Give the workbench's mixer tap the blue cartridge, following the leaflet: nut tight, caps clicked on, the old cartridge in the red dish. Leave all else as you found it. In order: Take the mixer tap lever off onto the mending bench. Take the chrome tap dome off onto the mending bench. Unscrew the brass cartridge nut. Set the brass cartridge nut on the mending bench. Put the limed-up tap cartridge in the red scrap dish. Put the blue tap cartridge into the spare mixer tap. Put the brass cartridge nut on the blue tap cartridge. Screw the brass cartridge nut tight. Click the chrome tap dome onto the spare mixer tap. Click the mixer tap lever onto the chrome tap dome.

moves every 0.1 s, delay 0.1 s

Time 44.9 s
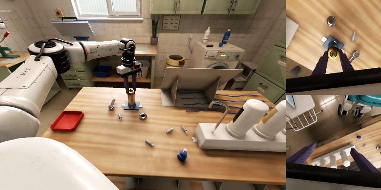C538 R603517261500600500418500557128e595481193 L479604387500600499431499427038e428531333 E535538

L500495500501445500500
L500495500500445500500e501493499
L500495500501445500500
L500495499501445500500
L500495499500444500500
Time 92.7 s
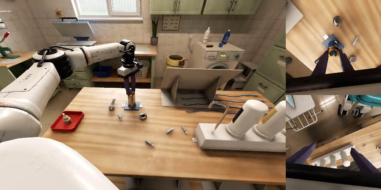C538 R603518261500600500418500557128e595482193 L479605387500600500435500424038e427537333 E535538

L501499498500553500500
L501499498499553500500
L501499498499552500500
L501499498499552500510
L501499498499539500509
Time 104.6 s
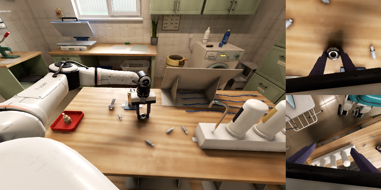C538 R603517261500600500418500557128e595481193 L498633362500600500401500486047e431548334 E535538

L499477501
L497465503
L495457506
L492454511
L489455516
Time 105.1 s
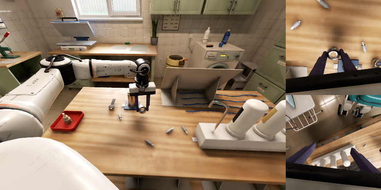C538 R603517261500600500418500557128e595481193 L497617364500600500401500486047e428543334 E535538

L487456518e498480499
L485457520e499480499
L482463525e501487500
L478472530e500492499
L475484534
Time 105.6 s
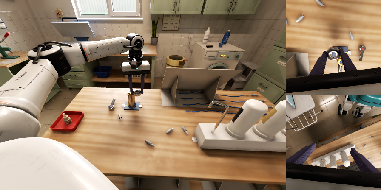C538 R603517261500600500418500557128e595481193 L488595376500600500401500486047e427534333 E535538

L475495534
L483510523
L493523510
L498523503
L500515501
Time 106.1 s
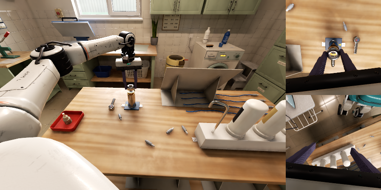C538 R603517261500600500418500557128e595481193 L479598388500600500401500486047e428534333 E535538

L500507500
hold
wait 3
L500501500
L500503500
L500505500
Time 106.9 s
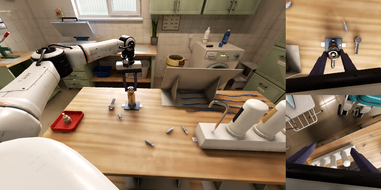C538 R603517261500600500418500557128e595481193 L479601388500600500401500486047e427536333 E535538

L500506500
L500506500
L500505500
L500505500
L500506500
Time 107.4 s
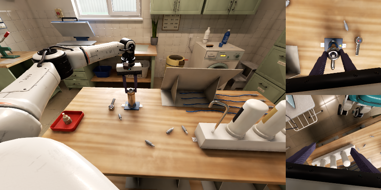C538 R603517261500600500418500557128e595481193 L479604388500600500401500486047e427537333 E535538

L500506500
L500507500
L500510500
L500512500
L500514500
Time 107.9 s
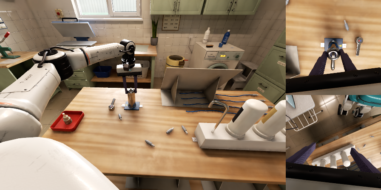C538 R603517261500600500418500557128e595481194 L479605388500600501401500486047e427538334 E535538

L500516500
L500519500
L500502502
L501501501
L501500501
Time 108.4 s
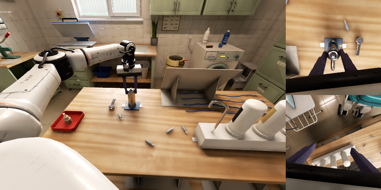C538 R603517261500600500418500557128e595481194 L479605388500600501401500486047e427538334 E535538

hold
hold
hold
L500500500500500500500
hold
hold
hold
L500500500500500500518
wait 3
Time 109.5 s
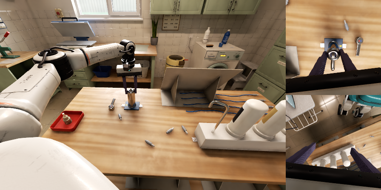C538 R603517261500600500418500557128e595481193 L479605388500600500401500486047e427538333 E535538

hold
hold
L500500500500500500497
L500492500
L500481500
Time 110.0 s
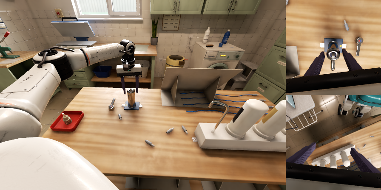C538 R603517261500600500418500557128e595481193 L479605388500600500401500486065e427538333 E535538

L495471499
L487467497
L473481494
L461501491
L458519491
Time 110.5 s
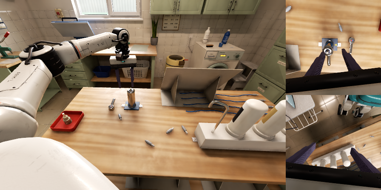C538 R603517261500600500418500557128e595481193 L471593386500600500401500486062e422534332 E535538

L462529492
L466535493
L470536493
L474532494
L478526496
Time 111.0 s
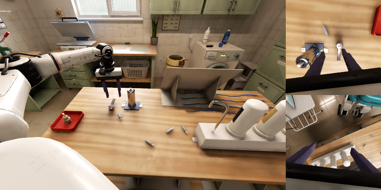C538 R603517261500600500418500557128e595481193 L452610381500600500401500486062e405540324 E535538

L485519497
L490513497
L495506499
hold
L500500500
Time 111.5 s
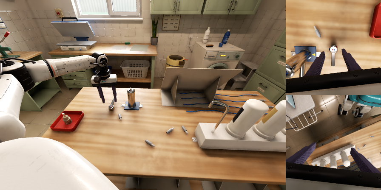C538 R603517261500600500418500557128e595481193 L445617380500600500401500486062e400542321 E535538

hold
L500501500
L500509500
L500520501
L500527501
L500530501
L500525500
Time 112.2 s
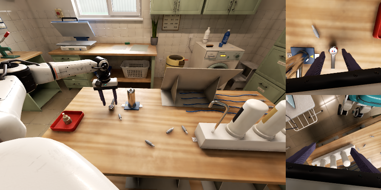C538 R603517261500600500418500557128e595481193 L445625380500600500401500486062e401544321 E535538

L500517500
L500509501
hold
L500500500
L500499500500501500466
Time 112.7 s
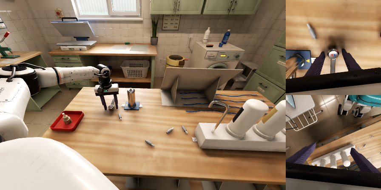C538 R603517261500600500418500557128e595481193 L445633381500600500401500486062e403546322 E535538

hold
L500500500500500500500
hold
hold
hold
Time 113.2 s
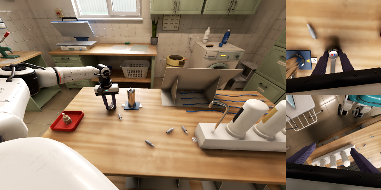C538 R603517261500600500418500557128e595481193 L445633381500600500401500486038e403546322 E535538

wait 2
L500488500
L502475500
L507462501e499487501
L512454502
L519452504
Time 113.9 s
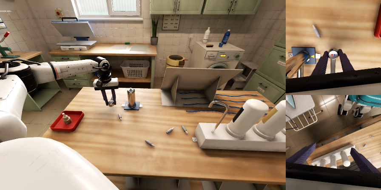C538 R603517261500600500418500557128e595481193 L447620381500600500401500486038e402543322 E535538

L525454505
L529455506
L531457507
L536466508
L542476508
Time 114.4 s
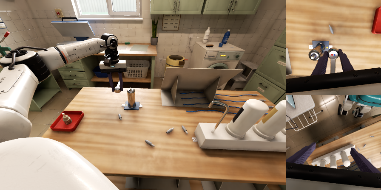C538 R603517261500600500418500557128e595481193 L462596384500600500401500486038e411536327 E535538

L541487508
L534495507
L521504505
L510509502
L503507501
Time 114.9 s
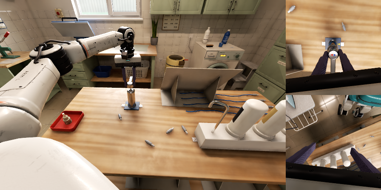C538 R603517261500600500418500557128e595481193 L479593388500600499401500486038e428534333 E535538

hold
L500500500
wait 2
L499501500
L499502500
L500504500
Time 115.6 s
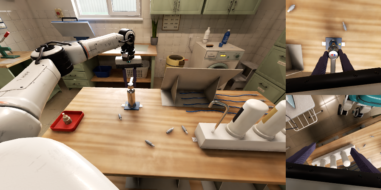C538 R603517261500600500418500557128e595481193 L479594388500600500401500486038e428534333 E535538

L500505500
L500505500
L500505500
L500505500
L500506500
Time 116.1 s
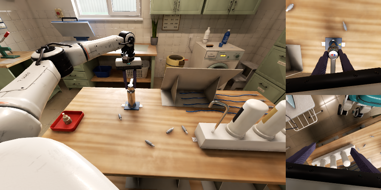C538 R603517261500600500418500557128e595481193 L479597388500600500401500486038e428535333 E535538

L500506500
L500506500
L500505500
L500506500
L500509500
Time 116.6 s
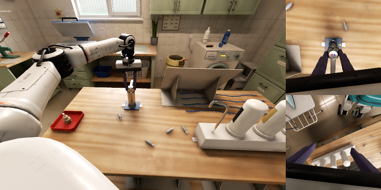C538 R603517261500600500418500557128e595481194 L479599388500600500401500486038e428536333 E535538

L500511500
L500514500
L500516500
L500501501500500500500
hold
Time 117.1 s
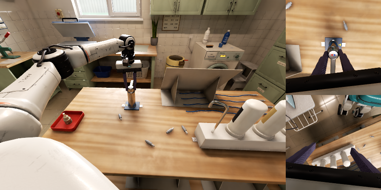C538 R603517261500600500418500557128e595481194 L479599389500600501401500486039e428537334 E535538

hold
hold
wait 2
L500500500
hold
hold
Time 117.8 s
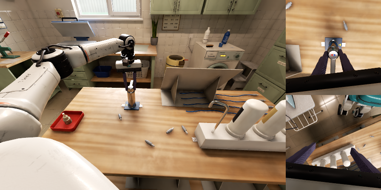C538 R603517261500600500418500557128e595481193 L479599388500600500401500486038e427537333 E535538

hold
L500500501500500500526
hold
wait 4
L500499499
L500490499
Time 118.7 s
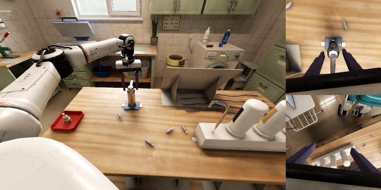C538 R603517261500600500418500557128e595481193 L479599388500600500401500486064e427537333 E535538

L499480498499500501536
L493471493
L483469487500500500500
L471477480
L463487475
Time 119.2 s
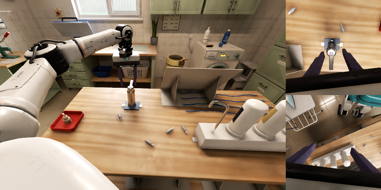C538 R603517261500600500418500557128e595481193 L475588385500600500401500486075e423533332 E535538

L462493473
L463494473
L468495476
L474496481
L482497487
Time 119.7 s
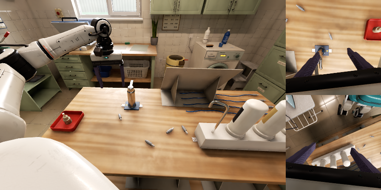C538 R603517261500600500418500557128e595481193 L456583371500600501401500486100e403535322 E535538

L488498492
L494499496
hold
hold
hold
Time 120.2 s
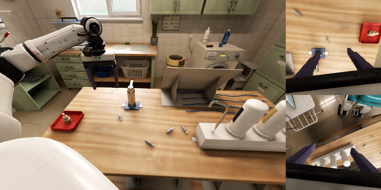C538 R603517261500600500418500557128e595481193 L451582367500600500401500486100e397536318 E535538

hold
hold
hold
hold
hold
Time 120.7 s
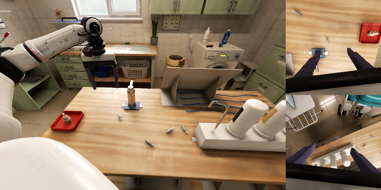C538 R603517261500600500418500557128e595481193 L451582367500600500401500486100e398536318 E535538

hold
hold
hold
hold
hold
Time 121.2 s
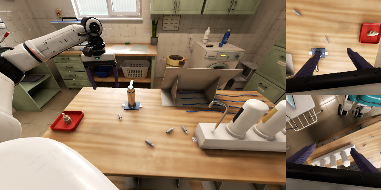C538 R603517261500600500418500557128e595481193 L451582367500600500401500486100e398536318 E535538

done
